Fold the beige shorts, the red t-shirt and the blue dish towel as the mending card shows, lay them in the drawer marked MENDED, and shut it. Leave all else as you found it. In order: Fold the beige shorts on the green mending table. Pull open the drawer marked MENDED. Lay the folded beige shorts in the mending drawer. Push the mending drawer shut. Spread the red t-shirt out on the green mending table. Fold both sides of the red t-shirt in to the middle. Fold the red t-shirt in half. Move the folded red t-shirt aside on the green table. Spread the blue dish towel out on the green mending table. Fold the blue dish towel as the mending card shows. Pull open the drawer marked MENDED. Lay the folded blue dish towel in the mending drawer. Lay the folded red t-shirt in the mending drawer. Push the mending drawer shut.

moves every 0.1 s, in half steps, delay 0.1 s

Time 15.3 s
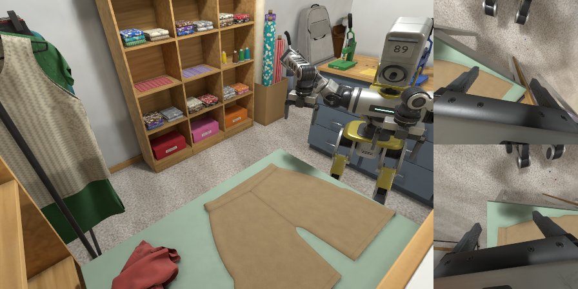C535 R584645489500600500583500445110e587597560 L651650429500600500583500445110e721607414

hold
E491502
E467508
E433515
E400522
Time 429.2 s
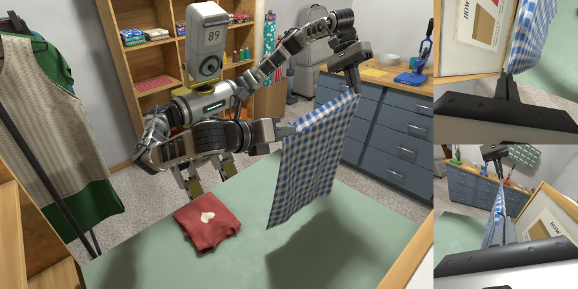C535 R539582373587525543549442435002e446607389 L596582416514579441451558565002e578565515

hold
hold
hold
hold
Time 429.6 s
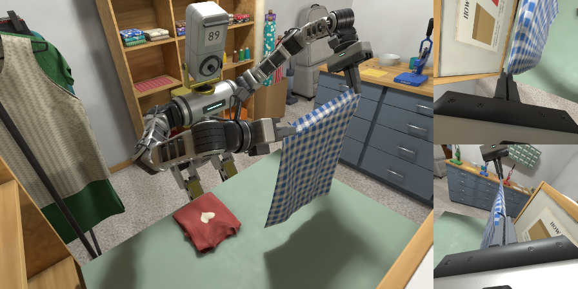C535 R539582373587525543549443435002e446607389 L596582416514579441451558565002e578565515

hold
hold
hold
hold
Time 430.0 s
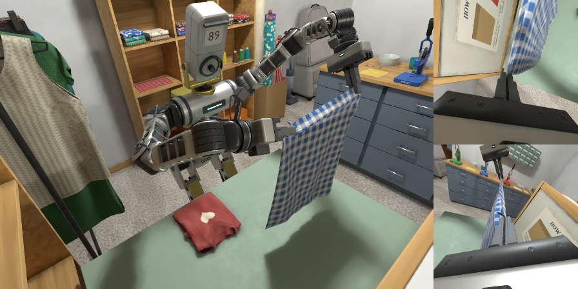C535 R539582373587525543549443435002e446607389 L596582416514579441451558565002e578565515

hold
hold
R499508502501500503500 L502502504503498502500
R501516506504500505500 L501504506505498503500
R500522507 L500508507505500503500
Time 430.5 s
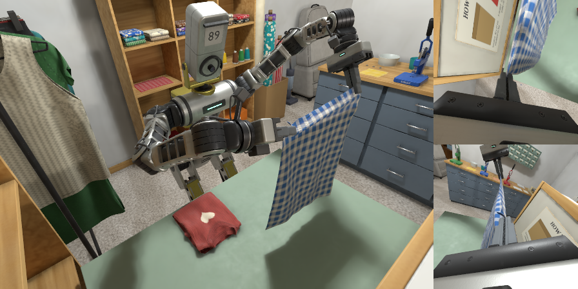C535 R539583373586525544550443434002e446608389 L596583416513580442450556566002e578566514

R499522509505500503500 L497512508505500503500
R498524511505500503500 L495516511505500503500
R497526512506500506500 L494518513505500503500
R493528515504500505500 L493518512505500503500
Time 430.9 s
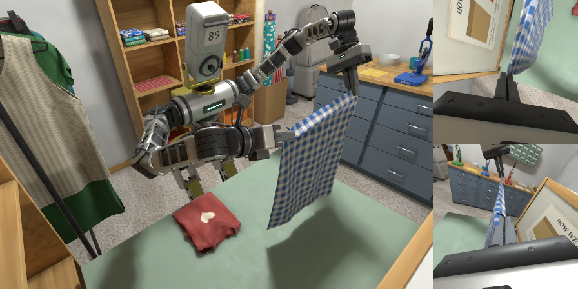C535 R539587375586526544551446433002e444611389 L596585418512582444449553568002e578566515

R491528515504500505500 L490520513505500503500
R488530516505500503500 L488524516505500503500
R483532520505500503500 L485528521503500502500
R480534525503500502500e456518499 L481534526503500502500
